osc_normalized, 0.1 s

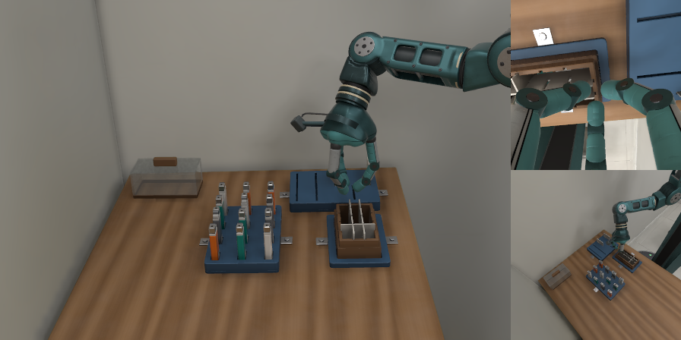R 379 154 86, -1 0 -100, 14 -99 -1, 14, tips 0 -15 152, 13 8 152, -13 8 152. Base. Camera -398 1017 686, 69 -57 -44, -66 -75 -6

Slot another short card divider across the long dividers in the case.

[0.094, -0.071, 0.001, 0.002, -0.003, -0.184, 0.81, 0.000, 0.000, 0.000, 0.000, 0.000, 0.000, 0.000, 0.000, 0.000, 0.000, 0.000, 0.000]
